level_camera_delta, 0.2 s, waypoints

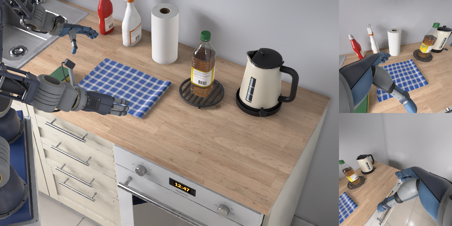R -156 982 1050, 20 66 72, 94 8 -32, 81, tips 13 -10 103, 18 89 104, 3 90 105, -11 90 102. L -284 1121 1480, 60 69 -39, -43 -13 -89, 81, tips 12 31 89, 18 -110 89, 3 -111 91, -11 -111 88. Camera 2290, 1 70 71, 100 -1 0

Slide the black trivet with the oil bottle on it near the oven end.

R500500500 L541528518504513508500t500500500i500500500m500500499r500500500
